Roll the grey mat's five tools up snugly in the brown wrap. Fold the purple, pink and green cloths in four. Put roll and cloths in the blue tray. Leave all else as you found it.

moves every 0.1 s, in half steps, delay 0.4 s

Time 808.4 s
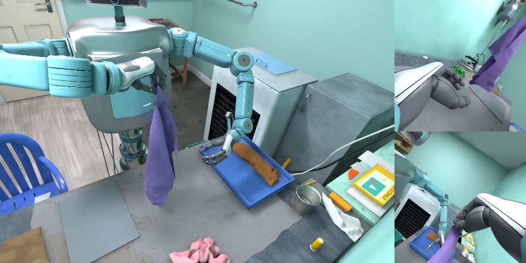C540 R479575382531583547565446553000t511546623i520549625m504555627e385561371 L522659408407532481481501598030t515475625i521431625m504430625e559598493

hold
hold
hold
hold
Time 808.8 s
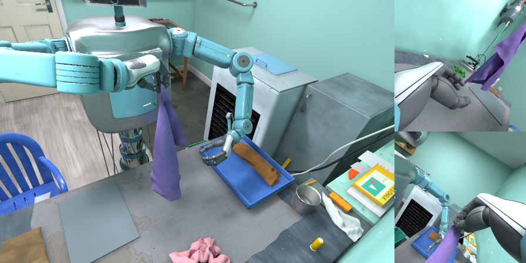C540 R481574382529583547565447554000t511546623i520549625m504555627e390560371 L522660408407531481479500598030t515475625i521431625m504430625e558599493

hold
hold
hold
hold
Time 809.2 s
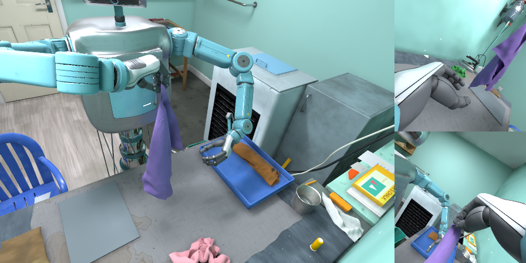C540 R481574382529583547565447554000t511546623i520549625m504555627e390560371 L522660408407531481479500598030t515475625i521431625m504430625e558599493

hold
hold
hold
hold
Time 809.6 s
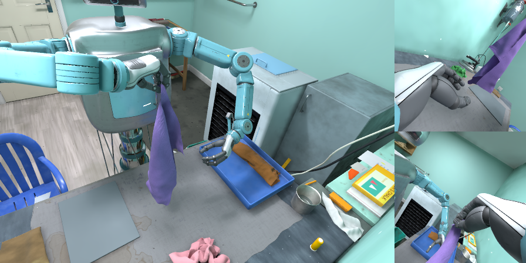C540 R481574382529583547565447554000t511546623i520549625m504555627e390560371 L522660408407531481479500598030t515475625i521431625m504430625e558599493

hold
hold
hold
hold
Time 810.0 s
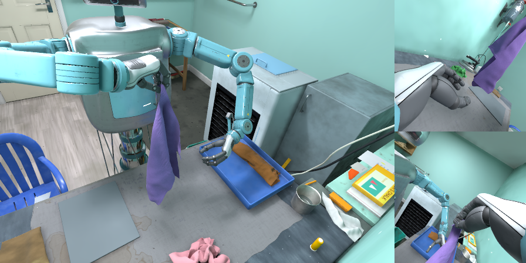C540 R481574382529583547565447554000t511546623i520549625m504555627e390560371 L522660408407531481479500598030t515475625i521431625m504430625e558599493

hold
hold
hold
hold
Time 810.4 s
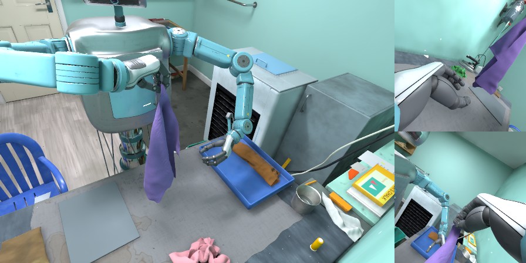C540 R481574382529583547565447554000t511546623i520549625m504555627e390560371 L522660408407531481479500598030t515475625i521431625m504430625e558599493

hold
hold
hold
hold
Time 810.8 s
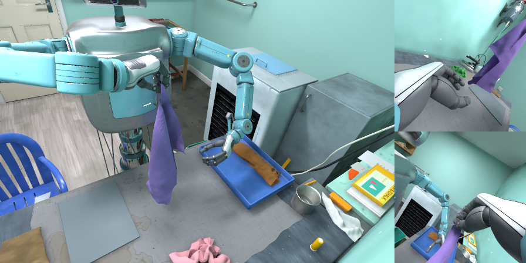C540 R481574382529583547565447554000t511546623i520549625m504555627e390560371 L522660408407531481479500598030t515475625i521431625m504430625e558599493

hold
hold
hold
hold
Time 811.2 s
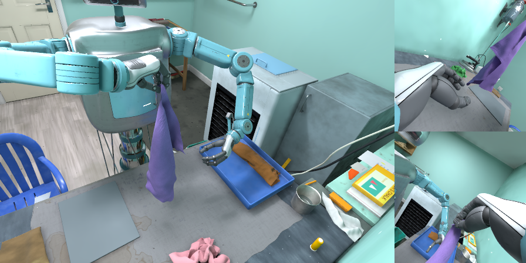C540 R481574382529583547565447554000t511546623i520549625m504555627e390560371 L522660408407531481479500598030t515475625i521431625m504430625e558599493

hold
hold
hold
hold
